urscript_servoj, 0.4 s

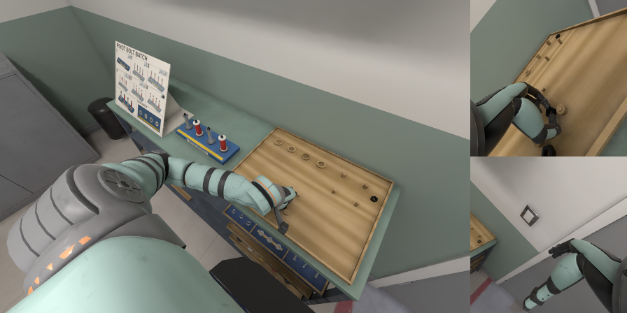R joints 103 99 -51 105 140 -117 75, 405 -352 507, 0 0 -100, 100 0 0, 81, tips 13 -10 103, 18 89 104, 3 90 105. L joints 29 46 -57 127 39 -94 92, 375 126 8, 0 0 -100, -98 19 0, 6, tips 15 -25 90, 15 -51 92, 6 -37 56. Torso joints 280. Base. Head 40 47. Camera 98 51 582, 45 44 -77, 64 -76 -6
servoj([1.8048, 1.7289, -0.8909, 1.8411, 2.4364, -2.0410, 1.3024]) # right
rq_move(0) # right
set_thumb([0.013, -0.010, 0.103]) # right
set_index([0.018, 0.089, 0.104]) # right
set_middle([0.003, 0.090, 0.105]) # right
servoj([0.5055, 0.7954, -0.9911, 2.2158, 0.6785, -1.6358, 1.6094]) # left
rq_move(236) # left
set_thumb([0.015, -0.025, 0.090]) # left
set_index([0.015, -0.051, 0.092]) # left
set_middle([0.006, -0.037, 0.056]) # left
set_torso([0.280])
set_base([0.000, 0.000, 0.0000])
set_head([0.7015, 0.8192])

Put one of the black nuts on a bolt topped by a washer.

servoj([1.8068, 1.7287, -0.8906, 1.8414, 2.4380, -2.0433, 1.3045]) # right
servoj([0.5103, 0.8800, -0.9167, 2.3030, 0.7889, -1.7206, 1.6842]) # left
rq_move(255) # left
set_thumb([0.015, -0.028, 0.089]) # left
set_index([0.016, -0.048, 0.090]) # left
set_middle([0.006, -0.037, 0.055]) # left
